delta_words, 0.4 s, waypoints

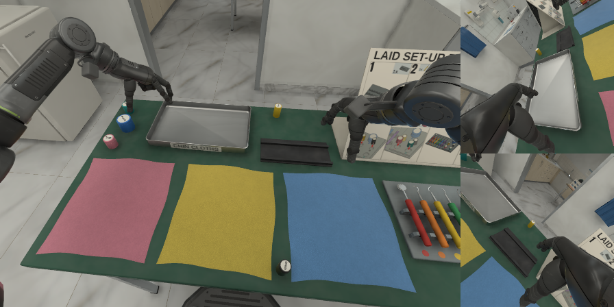R 250 363 334, 0 100 0, -15 0 99, 96, tips 15 -12 123, 24 105 124, 6 106 125, -10 40 66, -21 39 60. L -239 400 507, 0 100 0, -91 0 -41, 96, tips 15 12 123, 24 -104 125, 6 -106 125, -10 -41 66, -21 -39 59. Base. Head 6 49. Camera 516, 0 78 62, 100 0 0

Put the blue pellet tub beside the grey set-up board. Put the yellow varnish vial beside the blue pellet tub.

R right 1 cw 1t500500500i500500500m500500500r500500500l499500500 L right 1 up 1t500500500i500498500m500500500r500500499l499500499 B500581499 E501500
